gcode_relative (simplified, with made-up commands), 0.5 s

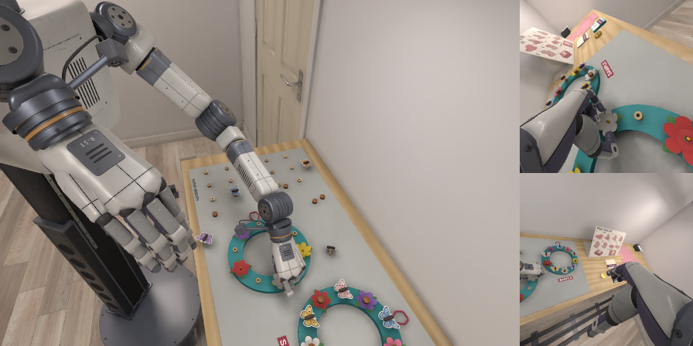R 450 -221 506, 0 0 -100, 98 -21 0, 96, tips 15 -12 123, 21 106 124, 4 106 125, -13 107 122, -28 104 102. L 588 0 27, -1 0 -100, -60 80 1, 26, tips 16 -18 107, 16 -76 107, 6 -43 73, -10 -40 64, -22 -39 58. Base. Camera 649 -390 800, -22 70 -68, 95 30 0

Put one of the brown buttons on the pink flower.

T2 G91 G1 X0.4 Y0.1 Z52.7 A0.0 B-0.1 C-0.5 S29.2
T2 M100 (thumb) 1.0 -0.1 -1.0
T2 M100 (index) -1.0 -0.4 -0.2
T2 M100 (ring) 0.0 0.1 1.6
